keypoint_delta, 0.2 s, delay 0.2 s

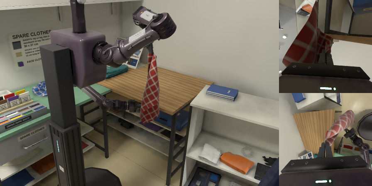R 82 402 1458, 19 88 44, -54 46 -70, 3. L 56 823 1488, 98 11 18, -18 -1 98, 2. Base. Camera 1661, 1 43 90, 100 -2 0

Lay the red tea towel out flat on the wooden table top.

R513507494486497510481500504 L445466549504524458497524466 B500500500
